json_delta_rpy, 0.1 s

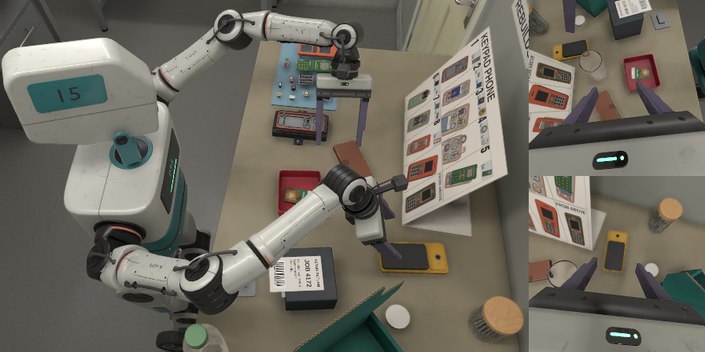R 670 -171 150, 51 0 -86, 0 -100 0, 90. L 568 87 161, -2 -53 -85, -100 5 -1, 90. Base. Camera 418 -576 1053, -4 53 -85, 100 2 -3

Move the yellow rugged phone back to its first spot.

{"done": true}
